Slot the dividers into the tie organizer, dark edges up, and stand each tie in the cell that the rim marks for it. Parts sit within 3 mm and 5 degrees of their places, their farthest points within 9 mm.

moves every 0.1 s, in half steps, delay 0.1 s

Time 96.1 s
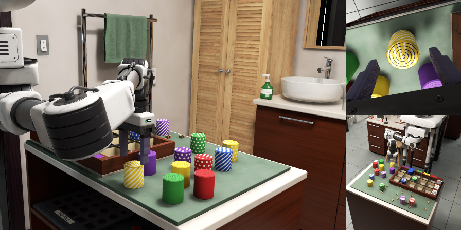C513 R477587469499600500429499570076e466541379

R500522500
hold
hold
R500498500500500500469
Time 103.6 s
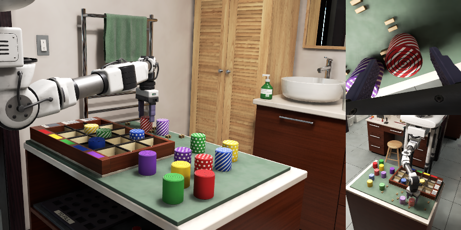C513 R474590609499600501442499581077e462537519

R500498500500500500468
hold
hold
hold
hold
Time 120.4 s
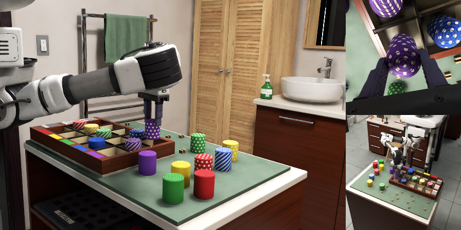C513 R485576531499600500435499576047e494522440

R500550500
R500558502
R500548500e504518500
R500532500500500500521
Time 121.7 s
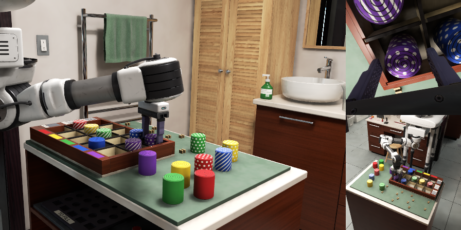C513 R486589531499600500435499576075e496527440

R552456519
R583466528e501492528
R602480534e502498538
R606490538e502506546
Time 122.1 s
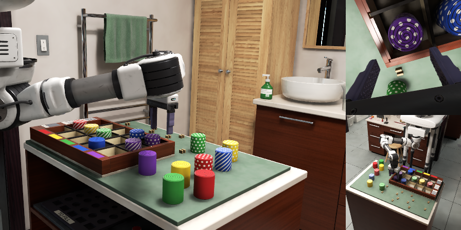C513 R498581535499600500435499576076e496525446

R606500538e501510552
R604506536
R585512530
R558514522
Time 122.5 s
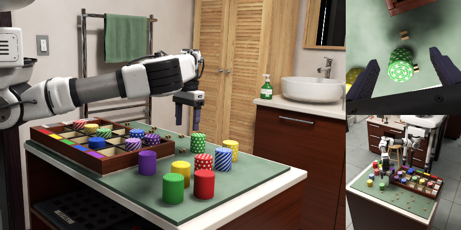C513 R519580543498600501435499576076e496529457

R531510511
hold
hold
hold
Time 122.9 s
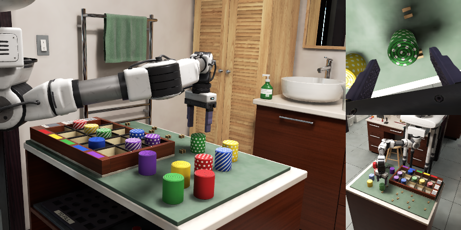C513 R525582545499600501435499576076e496530460

R500518500
R500536500
R500544500
R500536502e502512498
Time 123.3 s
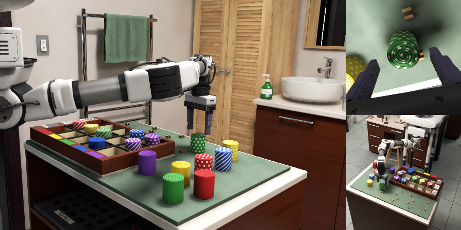C513 R525586545499600501435499576076e496533459

R500522500
hold
hold
R500500500500500500468
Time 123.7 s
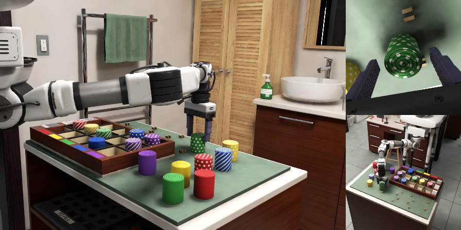C513 R525590545499600501435499576076e496534459

hold
hold
hold
hold
hold
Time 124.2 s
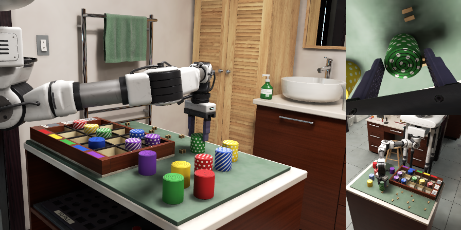C513 R525590545499600501435499576051e496534459

R500496500
R498480500
R496458502
R484434504
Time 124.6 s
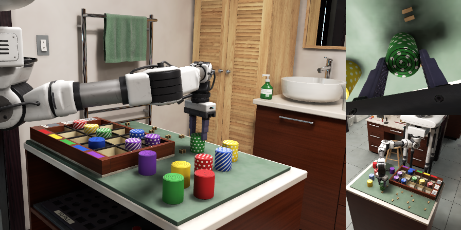C513 R525588546499600501435499576047e496532459

R467418507e490454501
R443422512
R423436517
R408460521500500500500
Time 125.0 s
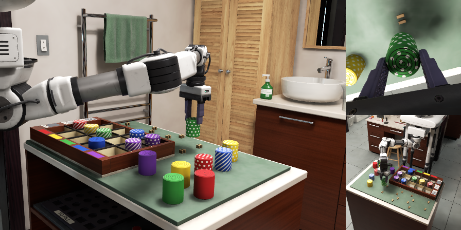C513 R516573547499600501435499576047e494524459

R402476524e492476505
R398490522e493480511
R398496522e493484515
R396500522e494490521
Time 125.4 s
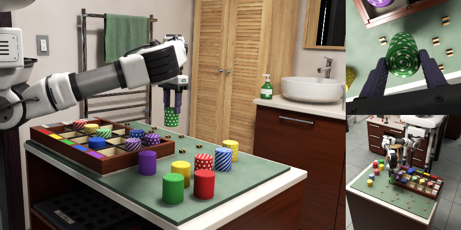C513 R496568551500600501435500576047e493520461

R396500524e493490527
R396502524e491490533
R398504524e489492535
R400512522e488494541
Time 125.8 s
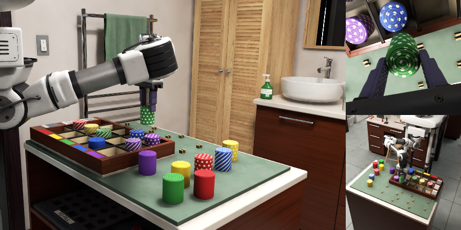C513 R474569556500600500435500576047e491517468

R408520521e490500539
R433528515e493506533
R461532508e498512520
R482522504
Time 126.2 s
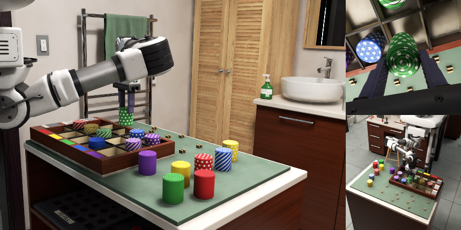C513 R458573559500600500435500576047e489518474

hold
R500500500
hold
R502502500
R502516502
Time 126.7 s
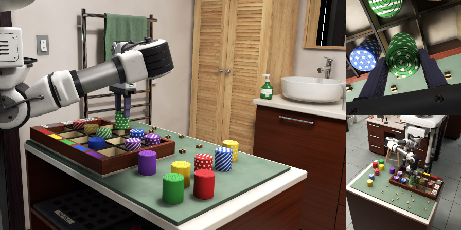C513 R456575559499600500435500576047e490519474

R502532502
R502550502
R500558500e506526503
R500548500e504518502
